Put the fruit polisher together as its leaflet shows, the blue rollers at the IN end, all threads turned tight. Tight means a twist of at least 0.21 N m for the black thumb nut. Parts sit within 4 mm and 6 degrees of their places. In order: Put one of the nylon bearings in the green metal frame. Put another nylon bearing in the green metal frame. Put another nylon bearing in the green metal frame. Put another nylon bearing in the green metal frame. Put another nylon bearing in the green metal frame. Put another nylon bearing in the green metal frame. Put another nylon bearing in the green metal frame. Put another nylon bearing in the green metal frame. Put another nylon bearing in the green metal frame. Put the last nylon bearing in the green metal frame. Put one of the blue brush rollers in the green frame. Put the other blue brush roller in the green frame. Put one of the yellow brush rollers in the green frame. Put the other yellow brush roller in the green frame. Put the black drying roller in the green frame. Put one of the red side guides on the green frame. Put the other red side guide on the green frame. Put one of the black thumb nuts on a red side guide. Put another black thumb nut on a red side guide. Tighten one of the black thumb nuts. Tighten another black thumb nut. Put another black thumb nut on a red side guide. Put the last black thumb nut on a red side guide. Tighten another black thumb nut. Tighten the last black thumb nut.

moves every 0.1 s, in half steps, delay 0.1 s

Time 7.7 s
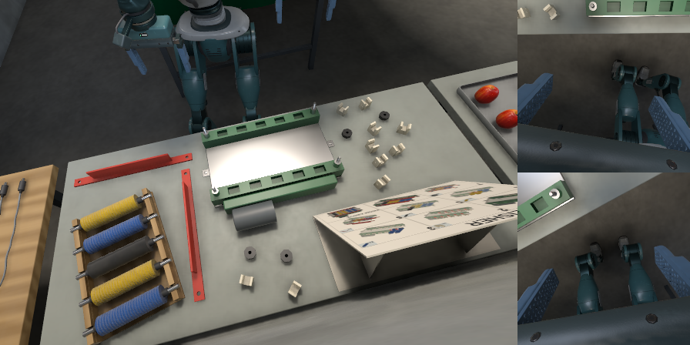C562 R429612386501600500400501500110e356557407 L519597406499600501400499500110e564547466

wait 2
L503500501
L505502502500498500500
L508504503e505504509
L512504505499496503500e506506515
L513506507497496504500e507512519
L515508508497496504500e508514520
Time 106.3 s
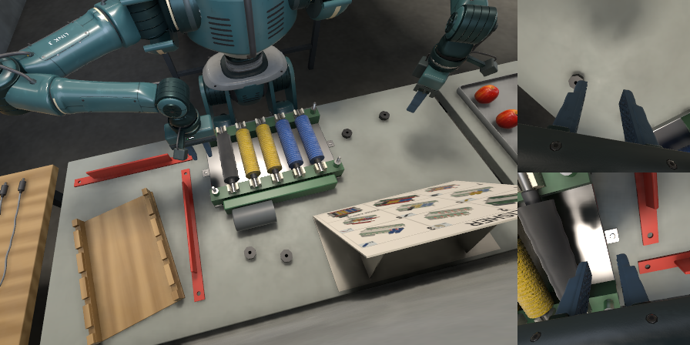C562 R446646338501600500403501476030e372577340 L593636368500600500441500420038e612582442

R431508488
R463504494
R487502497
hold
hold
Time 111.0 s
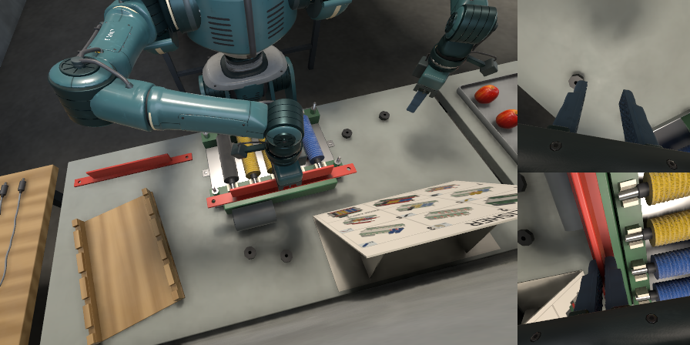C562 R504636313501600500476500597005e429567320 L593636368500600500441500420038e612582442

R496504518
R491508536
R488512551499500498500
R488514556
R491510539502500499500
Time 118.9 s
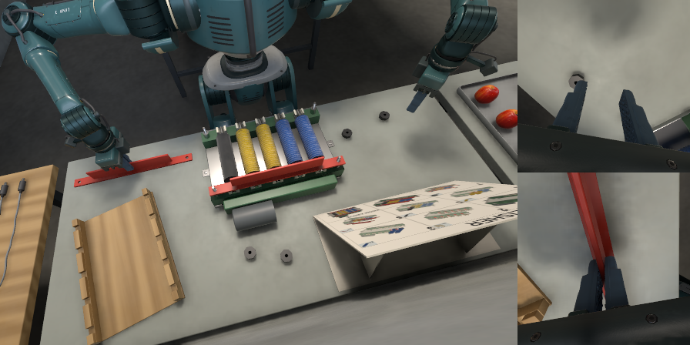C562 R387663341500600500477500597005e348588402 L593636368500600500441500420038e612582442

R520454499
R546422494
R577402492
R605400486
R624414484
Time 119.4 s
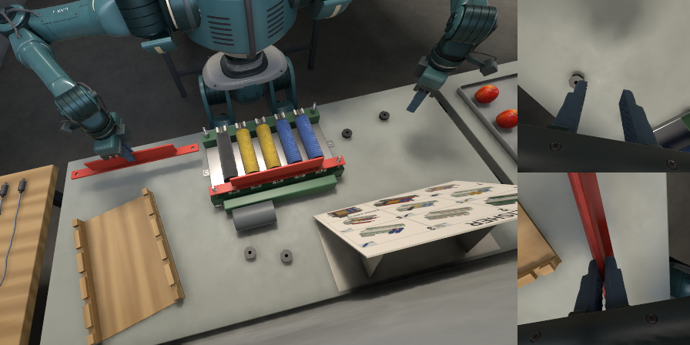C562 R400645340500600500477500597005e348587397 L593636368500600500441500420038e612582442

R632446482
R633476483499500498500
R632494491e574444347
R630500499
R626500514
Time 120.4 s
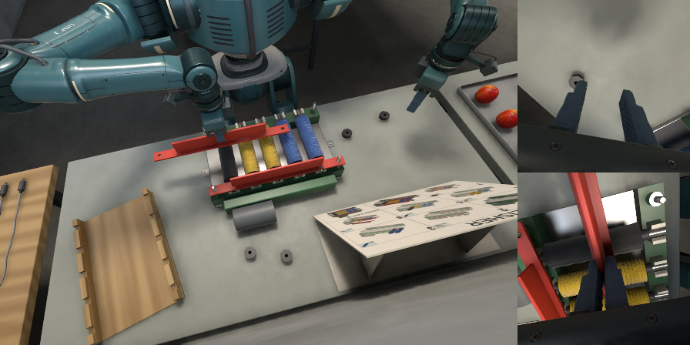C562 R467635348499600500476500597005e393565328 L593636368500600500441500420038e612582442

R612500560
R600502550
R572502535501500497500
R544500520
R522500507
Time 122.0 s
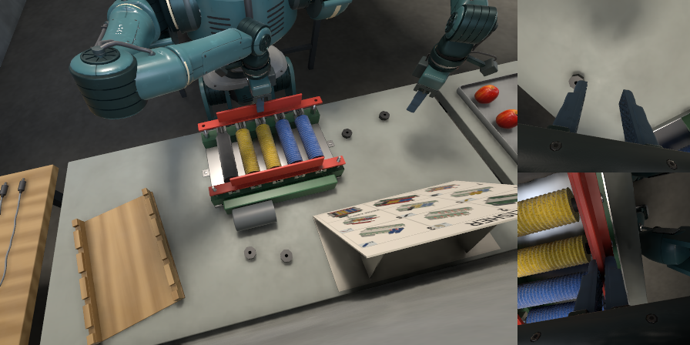C562 R489639374500600500476500597005e438565322 L594636368500600500441500420038e612582442

R501510502
R500506500
hold
hold
hold
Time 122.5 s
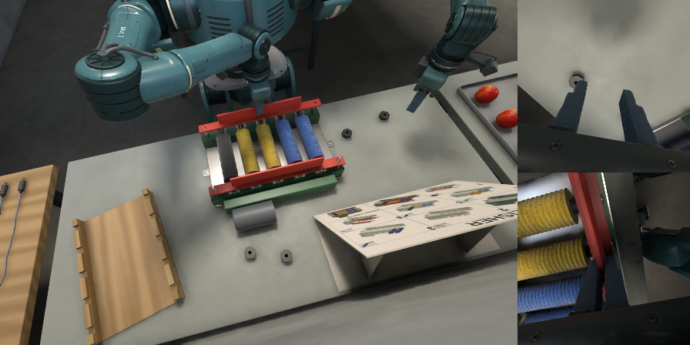C562 R489641374500600500476500597005e439566322 L593636368500600500441500420038e612582442

R500506500
R500514500e504500500
R500520500
R500520500
R500514500
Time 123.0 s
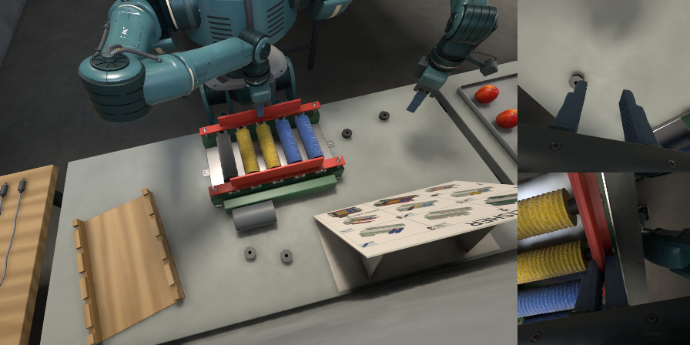C562 R489645374500600500476500597005e440567322 L593636368500600500441500420038e612582442

hold
hold
R500502500499500498517
hold
R500502500500500500500
hold
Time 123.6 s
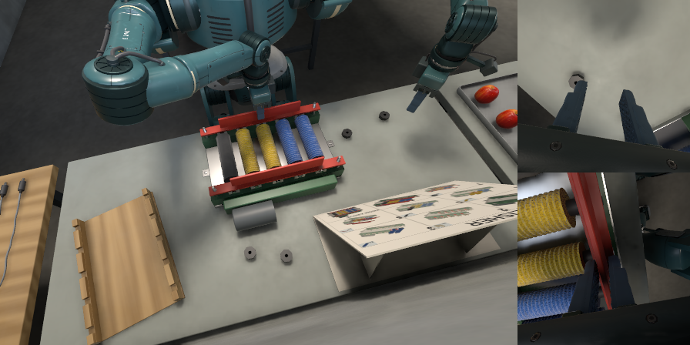C562 R489646374501600499476501597018e440568321 L593636368500600500441500420038e612582442

R500496500 L498500501500500500508
R500478500 L485504501
R500458500500500500524 L462514501500498500500
R500440496500498500500 L427536502
R500434487500494500500 L398560503500496500500
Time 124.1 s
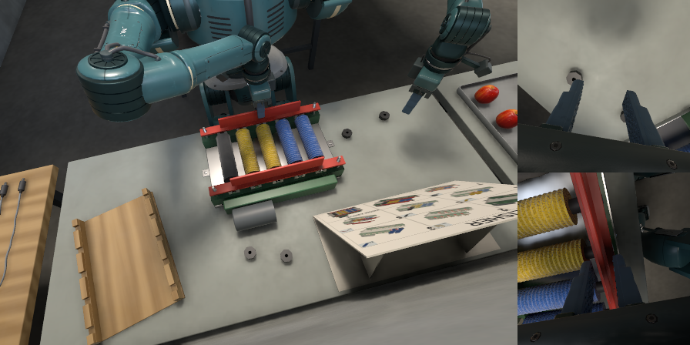C562 R489642374500600500476500597025e439565322 L590637369500600500441500419046e612581441

R498454461500482500500 L381578505500496500500
R493482429500470500500 L378584504500496500500
R490498397501454502500 L401572504498496501500
R490502375501444502500 L430552504
R489502364500438500500 L465528502e496496453
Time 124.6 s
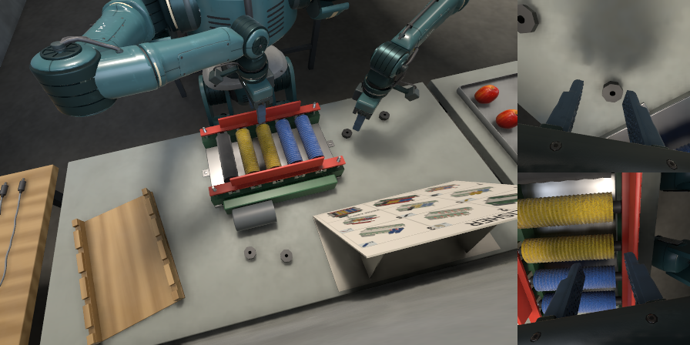C562 R488632360500600500456500590046e425563321 L561656370501600501444501417046e614580419

R488502362498436501500 L487510500
R489502360498436501500
R490506361501436502500
R491520361500436500500 L502500499
R490540361498436501500
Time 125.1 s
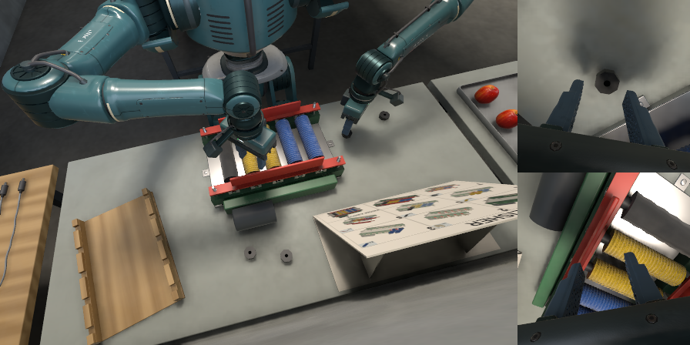C562 R486632323500600501414500551046e411569321 L557660370500600500444500417046e613580413

R489566360498436501500
R491588363500436500500
R492596378500442500500
R495586402498452501500
R498558436497468499500
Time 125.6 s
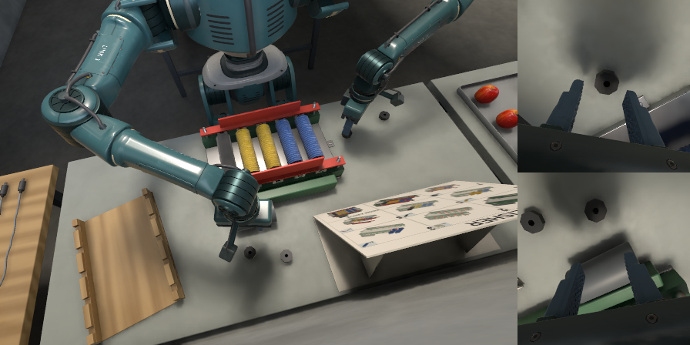C562 R483650287500600502400500498046e417581320 L557660370500600500444500417046e613580413

R501532468497484499500
R503512487497494499500
R503504496
hold
hold
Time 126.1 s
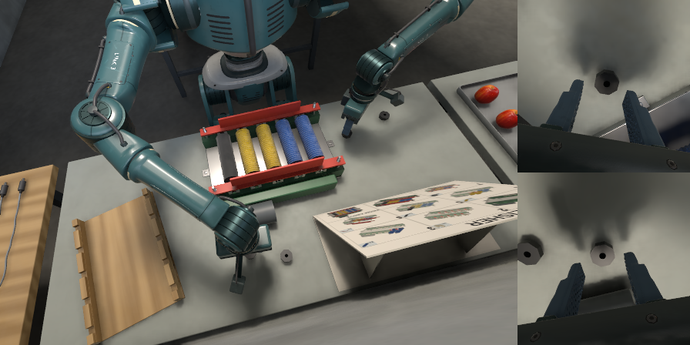C562 R482658277500600500402500482046e423587319 L557659370500600500444500417046e613580413

hold
hold
R503500501
hold
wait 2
R502508499500498500500 L498508496500496500500
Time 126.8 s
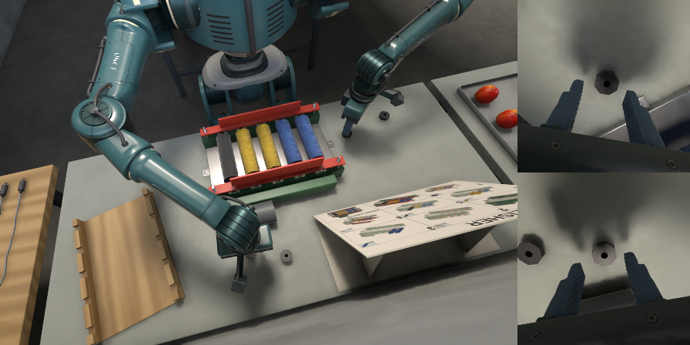C562 R483659277500600500402500482046e423587319 L557660370500600500444500417046e613580413

R501518497 L499520494500494500500
R499532498 L500532496
R499540498 L499538498500498500500
R500532500 L499532498
R501520502500498500471 L500520500500500500471
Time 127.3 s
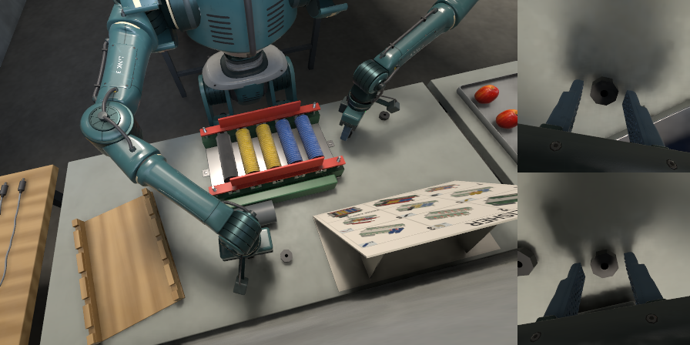C562 R483666277500600500402500482046e424590320 L556666369500600500447500415046e613582410

R500508500 L500508500
hold
hold
hold
hold
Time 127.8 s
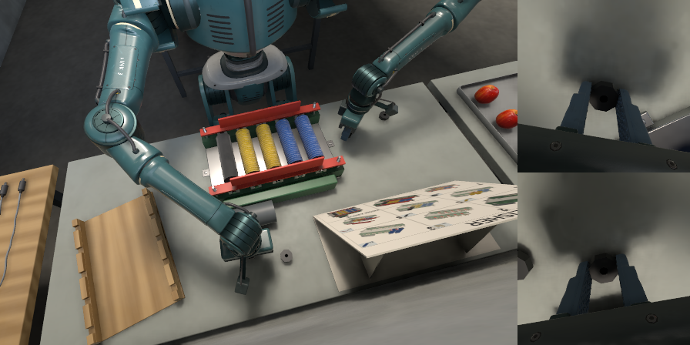C562 R483667277500600500402500481029e425591320 L556668369500600500447500415029e613583409

R500498500 L500496500
R500480500 L500478500
R499454503 L498456496
R492422515 L491424482500498500500
R480402535500496500500 L484404463500494500500
R460402563500490500500e419434508 L469402431502490499500e485450436
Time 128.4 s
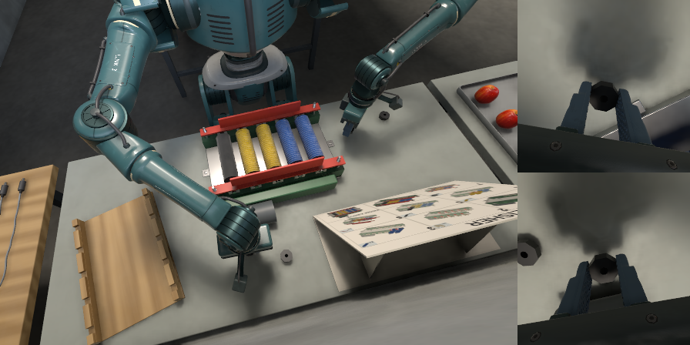C562 R482658278500600500402500481029e421586319 L556659367500600500447500415029e613580411

R444418592502488499500 L457414403502488499500e465446397
R432450609502486499500 L450444389502486499500e457458390
R430478614502484499500 L451476390501486502500e450478398
R438494606503486501500 L463496415498490501500
R448500587503488501500 L476500445498494501500
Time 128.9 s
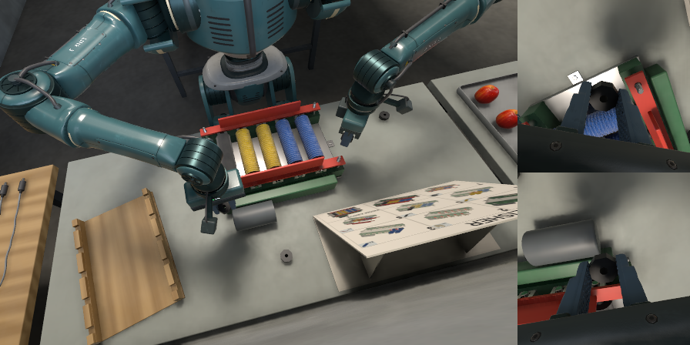C562 R467640302501600499405501470029e396574325 L545641343500600502457502410029e604569387

R466500556 L489502474
R483502529501496502500 L497502490
hold
R499502503
hold
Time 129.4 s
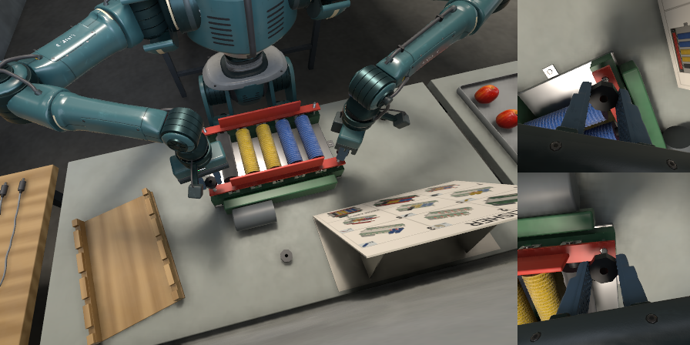C562 R460640315500600499407500464029e386574330 L542641336500600501459501409029e600569381

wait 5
R499500498
hold
hold
hold
R500508500 L497508499
R499518498 L496518497
R499522498 L496524497
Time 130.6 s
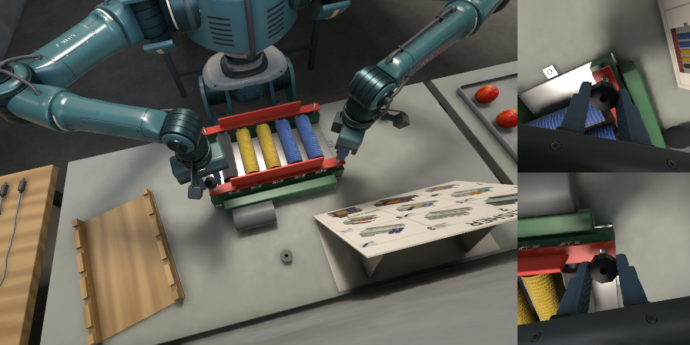C562 R459641315500600499407500464029e386575330 L542641336500600501459501409029e600570381

R500520500502498499500 L497522499
R502516499 L500516500
R502510499500500500500 L500510500
R500504500 L500506500
R500502500
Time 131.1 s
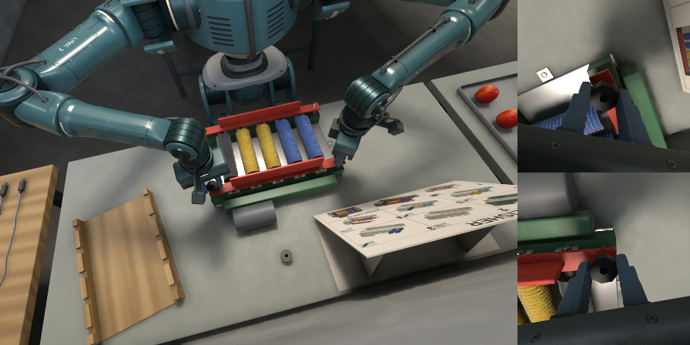C562 R459646315500600500407500463029e387577329 L541646335500600501459501409029e599572379

hold
hold
R500504500 L500504500
R500508500 L500508500
R500510500 L500510500
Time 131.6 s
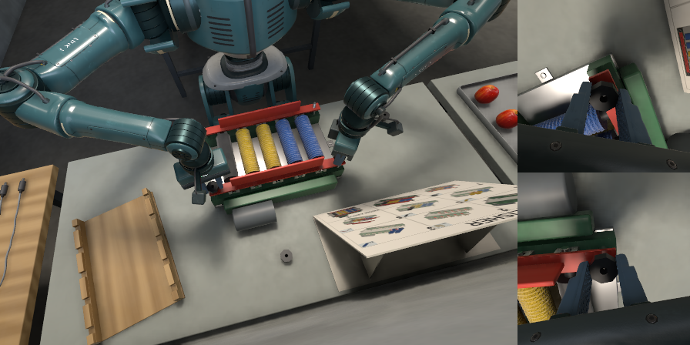C562 R459647315500600500407500463029e387577329 L541647335500600501459501409029e599572379

R500508500500508500500 L500508500500508500500
R500506500500548500500e502496499 L500506500500550500500
R500506500500592500500 L500504500500594500500
R500506500498616501500 L500504500500616500500e500500500
R500506500498620501500 L500504500500622500500
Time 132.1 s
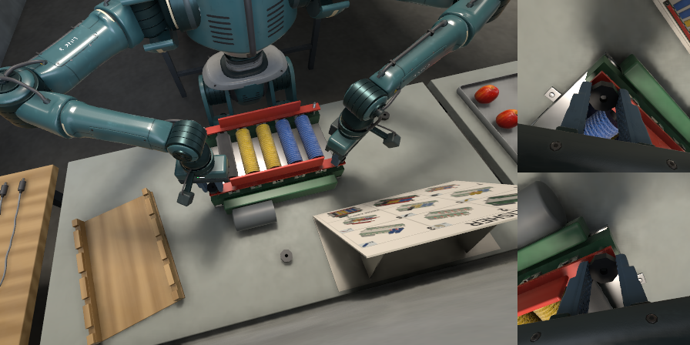C562 R459647315500600501400500507029e387577329 L541648335500600501423500436029e599573379

R500506500498620501500 L500504500500622500500e496498497
R500506500498620501500 L500504500500622500500
R500506500498622501500e500498500 L500504500500622500500
R502506499498622501500 L500504500500622500500
R502506499498620501500 L500504500500622500500
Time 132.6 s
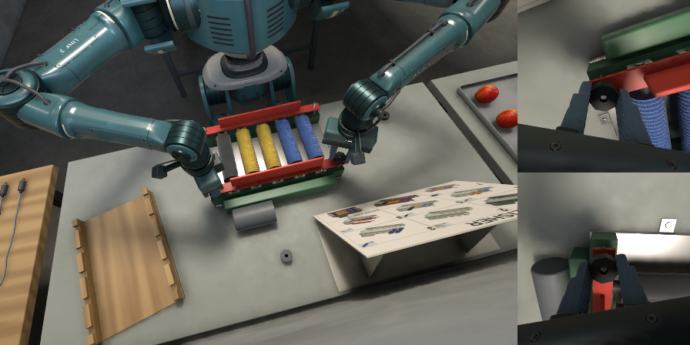C562 R459647315501600500462500592029e386578329 L541648335500600500408500540029e599573379

R502506499498620501500 L500504500500622500500e500498500
R502504499498620501500 L500504500500622500500
R502504499498620501500e502502499 L500504500500622500500
R502504499498620501500 L500504500500622500500
R502504499499622503500 L500504500500624500500
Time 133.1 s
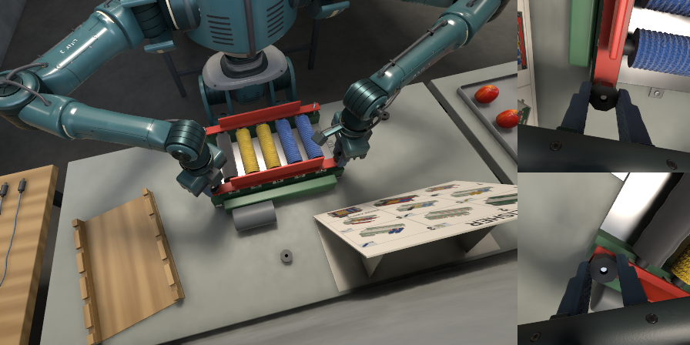C562 R459647315501600500564499577029e386579330 L541648335500600500495500600029e599573379

R502504499499622503500e504500498 L500504500500622500500e496500497
R502504499498620501500 L500504500500622500500
R502504499498620501500 L500504500500622500500
R502504499498620501500 L500504500500622500500e500498500
R502504499498620501500e503502496 L500504500500622500500
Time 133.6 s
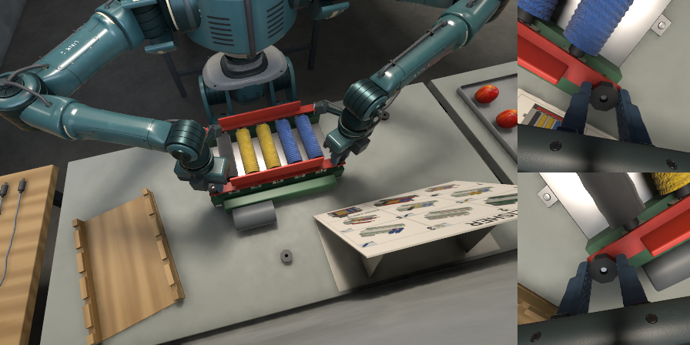C562 R459647315501600500597499477029e386580330 L541648335500600500588500548029e599573379

R500504500501622502500 L500502500500624500500
R500504500501622502500 L500502500500622500500
R500504500499614503500e503498496 L500502500500614500500
R500504500501580502500 L500502500500582500500
R500504500501544502510 L500502500500544500510
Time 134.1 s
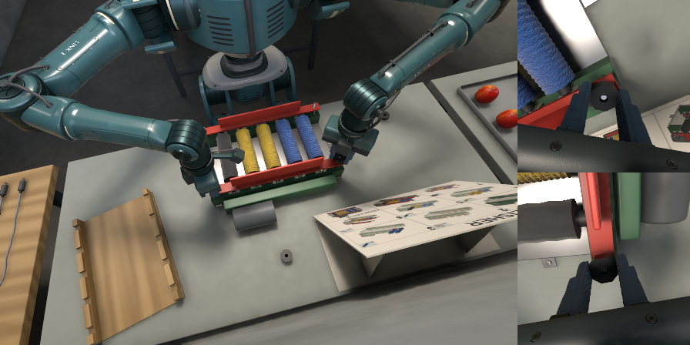C562 R459647315501600500529500404029e386580330 L541648335500600501585501447029e599573379

R500504500500520500500 L500502500500518500500
hold
hold
R500500500501492502500 L500500500500490500500
R499500498501450502500 L500500500500450500500e496496497
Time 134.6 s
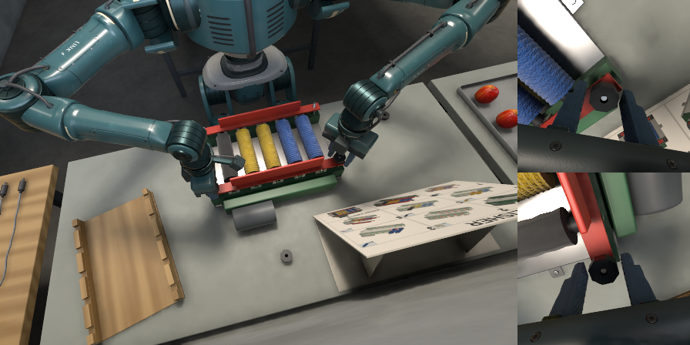C562 R459648315501600500517500401039e386581330 L541649335500600501577501437039e599573379

R500500500500406500500 L500500500500406500500
R500500500500384500500 L499500498500384500500
R500500500500378500500 L500500500500378500500e500496500
R500500500502378499500 L500500500500378500500
R500500500502378499500e498492501 L500500500500378500500
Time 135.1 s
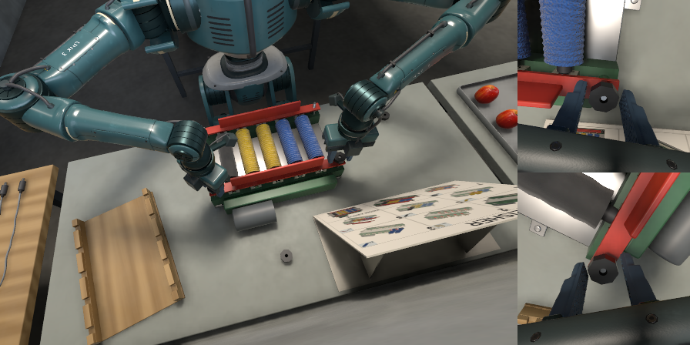C562 R459648315500600500588500453039e386580329 L541649335500600500598500522039e599573379

R500500500500378500500 L500502500500378500500
R502500499499378498500 L500500500500378500500e500498500
R500500500502378499500 L500500500500378500500
R500500500500378500500 L500500500500378500500
R500500500500380500500 L500500500502378499500e499498498
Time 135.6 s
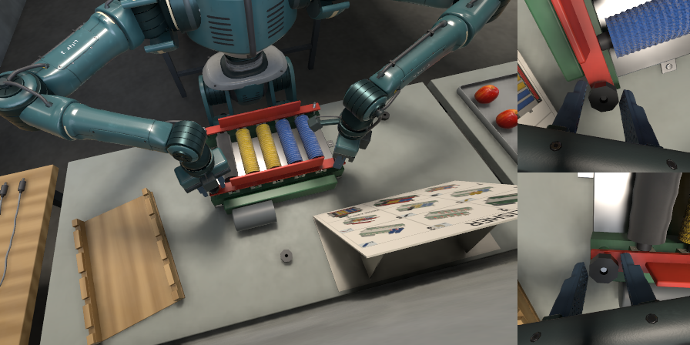C562 R459648315500600500581500559039e386579329 L541649335500600500522500597039e599573379

R501500502500380500500 L500500500502380499500
R500500500500378500500e500494500 L500500500500380500500
R500500500502378499500 L500500500500378500500e500498500
R500500500502378499500 L500500500500378500500
R500500500500378500500 L500500500499378498500
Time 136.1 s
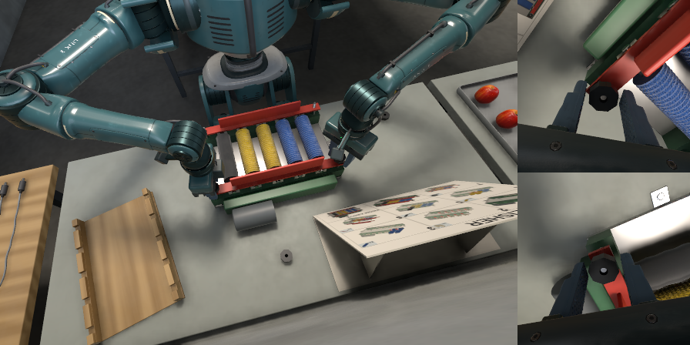C562 R459648315501600500483500598039e386579329 L541649335500600501422499563039e599573379

R500502500500378500500 L500502500500378500500e496498497
R500500500500378500500 L500500500500378500500
R500500500500380500500e500494500 L500500500500378500500
R500500500500380500500 L500500500500378500500
R500500500500378500500 L500500500500380500500e500498500
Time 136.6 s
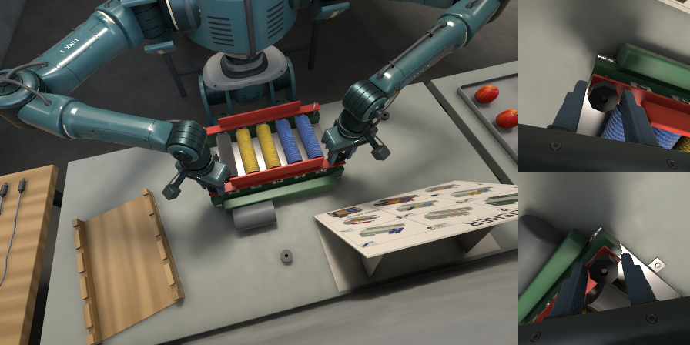C562 R459648315501600500404501527039e387578329 L541649335500600501410500457039e599573379

R500500500500378500500 L500500500500380500500
R500500500500378500500 L500500500500378500500
R500500500500384500500 L500500500500384500500e500500500
R500500500500416500500 L500500500500416500500
R500500500500452500500 L500500500500450500500
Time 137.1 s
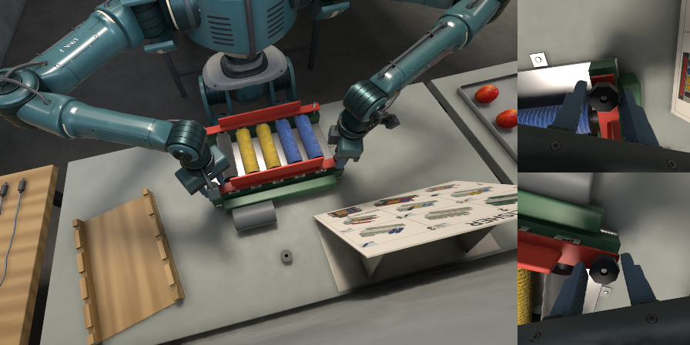C562 R459648315501600499431500428039e386578329 L541649335500600501495501400039e599573379

R500500500500478500500 L500500500500478500500
hold
hold
R500500500500502500479 L500500500500500500479
hold
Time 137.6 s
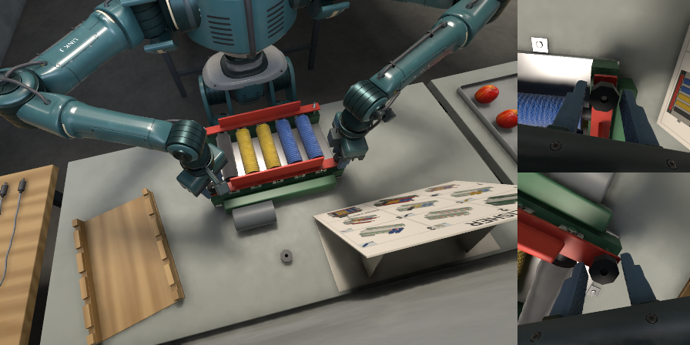C562 R459648315501600499442500419038e386578329 L541649335500600501510501400038e599573379

hold
hold
R500500500500508500500 L500500500500510500500
R500500500500548500500e502494499 L500500500500550500500
R500500500500594500500 L500500500500594500500
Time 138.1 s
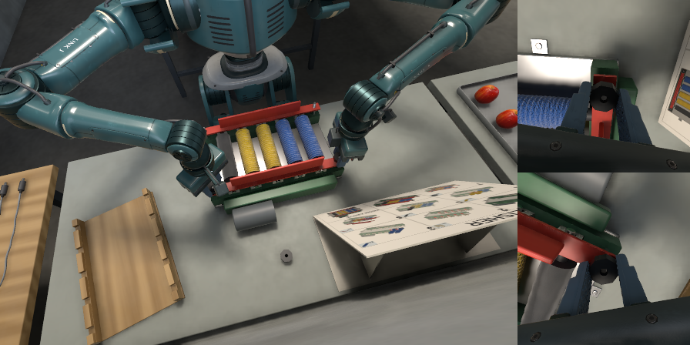C562 R459648315501600499436500423029e386578329 L541649335500600501503501400029e599573379

R500500500500616500500 L500500500500616500500
R500500500500622500500 L500500500500622500500e501498502
R500500500500622500500e500498500 L500500500500622500500
R500500500500622500500 L500500500500622500500
R500500500500622500500 L500500500500622500500
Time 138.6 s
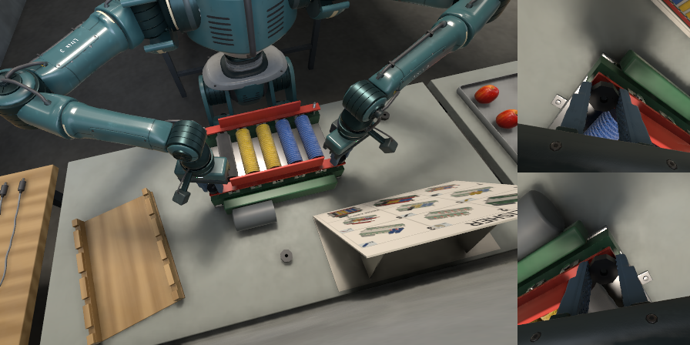C562 R459648315501600500402501518029e387578329 L541649335500600501414501449029e599573379

R502500499500622500500 L500500500500622500500
R502502499500622500500e500500500 L500500500501622502500e501498502
R502502499500622500500 L500500500501622502500
R502502499500622500500 L500500500500622500500
R502502499499622498500 L500500500500622500500e496498497
